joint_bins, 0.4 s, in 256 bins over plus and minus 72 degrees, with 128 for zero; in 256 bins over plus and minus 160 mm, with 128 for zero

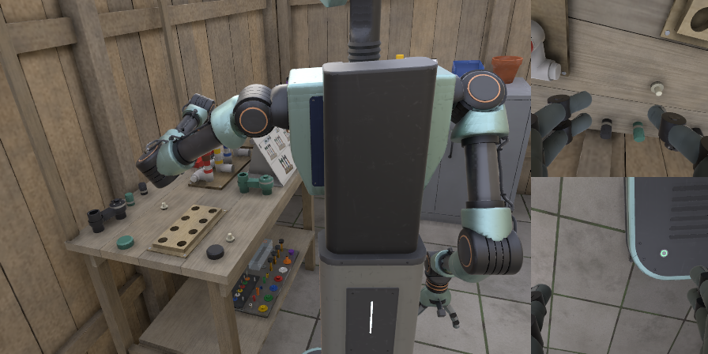R joints -40 0 92 0 -52 -90, 119 -236 491, 0 0 -100, 0 100 0, 126, tips 0 -75 146, 12 74 147, -12 74 147. L joints 8 61 106 39 -108 1, 435 559 914, 3 40 -92, -99 11 1, 53, tips 0 36 145, 12 -34 146, -12 -34 146. Torso joints 658. Base. Camera -780 119 1451, 89 12 -43, 9 -99 -8

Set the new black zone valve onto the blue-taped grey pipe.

128 128 128 128 128 128 255 128 128 128 128 128 128 128 128 128 130 137 111 134 132 136 107 128 128 128 128 128 128 128 128 128 128 128 128 128
